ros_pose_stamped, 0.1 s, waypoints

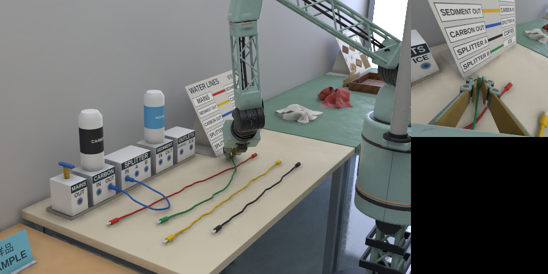R 584 212 29, 51 -57 -64, -74 -67 0, 13. Camera -370 1886 748, 51 -80 -32, -84 -55 2
pose: {position: {x: 0.5843, y: 0.2124, z: 0.0289}, orientation: {x: 0.828, y: -0.368, z: 0.386, w: 0.173}}
gripper: {position: 0.0132}

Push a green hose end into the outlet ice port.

pose: {position: {x: 0.5840, y: 0.2122, z: 0.0298}, orientation: {x: 0.827, y: -0.368, z: 0.387, w: 0.173}}
gripper: {position: 0.0000}
